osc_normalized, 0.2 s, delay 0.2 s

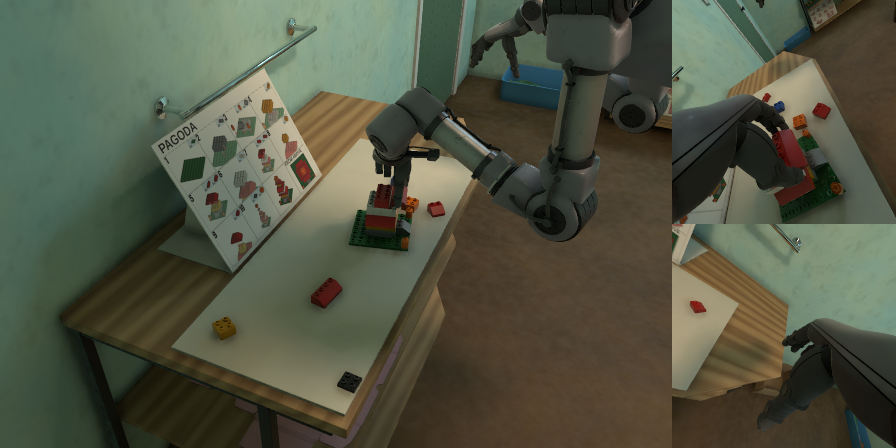R 401 -303 992, 1 -10 -100, 100 1 1, 96, tips 15 -12 123, 26 105 124, 5 106 125, -16 106 122, -40 102 103. L 352 174 876, -1 0 -100, -50 87 0, 57, tips 16 -11 124, 24 -84 125, 5 -83 125, -12 -43 56, -28 -40 51. Base. Camera -239 1089 1583, 52 -62 -59, -77 -64 0

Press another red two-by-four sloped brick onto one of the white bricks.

[0.000, 0.000, 0.000, 0.000, 0.000, 0.000, -1.00, 0.000, 0.000, 0.000, 0.000, 0.000, 0.000, 0.000, 0.000, 0.000, 0.000, 0.000, 0.000, 0.000, 0.000, 0.000, 0.004, -0.002, -0.014, 0.000, 0.000, 0.000, 0.11, 0.000, 0.000, 0.000, 0.000, 0.000, 0.000, 0.000, 0.000, 0.000, 0.000, 0.000, 0.000, 0.000, 0.000, 0.000, 0.000, 0.000, 0.000]
